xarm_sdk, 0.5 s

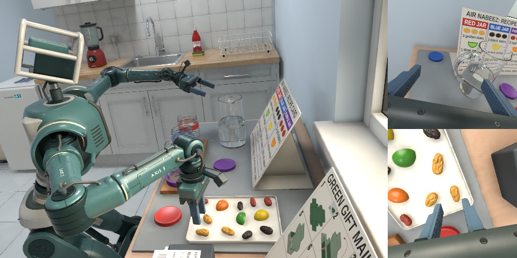R 383 -423 76, 1 0 -100, -54 -84 -1, 35. L 619 253 217, 74 -56 -36, -60 -80 0, 110. Base. Camera 265 -1125 637, 17 90 -39, 96 -24 -12
right.set_servo_cartesian([382.5, -422.7, 76.4, -179.7, -0.6, -32.9])
right.set_gripper_position(271)
left.set_servo_cartesian([619.1, 252.8, 216.5, 179.6, -69.0, -36.7])
left.set_gripper_position(848)
base.move(0.0, 0.0, 0.0)

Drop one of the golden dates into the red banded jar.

right.set_servo_cartesian([380.7, -431.0, 70.4, -180.4, -0.1, -33.7])
left.set_servo_cartesian([619.2, 252.9, 216.4, 179.6, -69.0, -36.6])
base.move(-0.2, 0.0, 0.0)
